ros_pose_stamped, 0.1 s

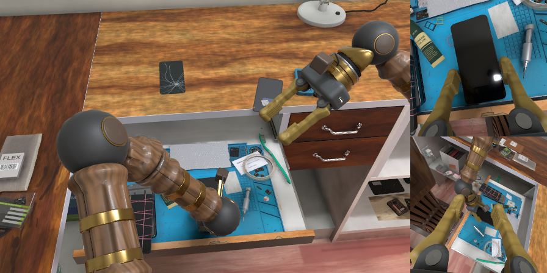R 430 12 351, -26 76 -59, 95 30 -3, 50. L 458 124 37, 58 2 -82, 3 -100 0, 73. Camera -19 187 812, 68 -7 -73, -10 -100 0
right_pose: {position: {x: 0.4303, y: 0.0123, z: 0.3508}, orientation: {x: -0.534, y: -0.714, z: -0.256, w: 0.372}}
right_gripper: {position: 0.0504}
left_pose: {position: {x: 0.4581, y: 0.1241, z: 0.0371}, orientation: {x: -0.953, y: -0.015, z: -0.302, w: 0.004}}
left_gripper: {position: 0.0729}

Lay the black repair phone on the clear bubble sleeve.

right_pose: {position: {x: 0.4304, y: 0.0124, z: 0.3507}, orientation: {x: -0.534, y: -0.715, z: -0.256, w: 0.373}}
left_pose: {position: {x: 0.4580, y: 0.1248, z: 0.0499}, orientation: {x: -0.953, y: -0.015, z: -0.303, w: 0.005}}
left_gripper: {position: 0.0636}
